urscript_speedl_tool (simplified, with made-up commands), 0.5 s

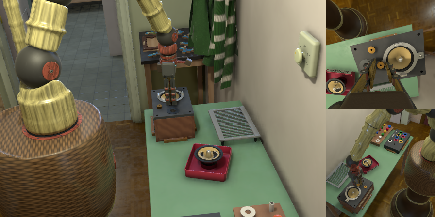R -23 801 1465, 0 100 -1, 11 1 99, 32. Base. Camera 956, -4 50 86, 100 7 0

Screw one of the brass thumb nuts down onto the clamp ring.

speedl(in_tool([-0.001, 0.000, 0.000, -0.01, 0.00, -1.28]), a=5)
rq_move(255)
set_base([0.000, 0.000, 0.000])
